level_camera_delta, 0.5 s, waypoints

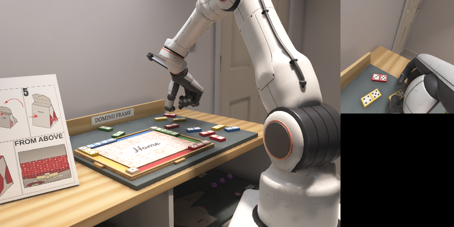R 20 313 1301, -24 95 18, 63 2 77, 17, tips 24 40 155, 24 94 156, 9 62 105, -14 57 93, -30 56 84. Base. Camera 372, 0 24 97, 100 2 0

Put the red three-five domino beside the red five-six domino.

R490519568507465507500t500500500i500500500m500500500l500500500 B500500500
